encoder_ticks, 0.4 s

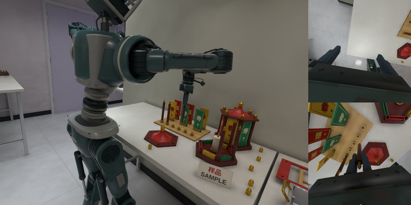R joints 97 45 -104 103 -87 80 -78, 460 -192 209, 1 1 -100, -70 -71 -1, 15. L joints -12 117 21 108 -62 88 -155, 379 388 380, 1 -1 -100, 0 -100 1, 110. Torso joints 489. Base. Camera -366 -702 463, 71 65 -27, 70 -71 9
3148,2555,869,3220,1054,2955,1166,15,1917,3378,2286,3276,1339,3052,288,110,489,0,0,2048

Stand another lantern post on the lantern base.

3177,2788,874,3304,1049,3004,1020,0,1917,3379,2286,3275,1339,3052,288,110,489,0,0,2048
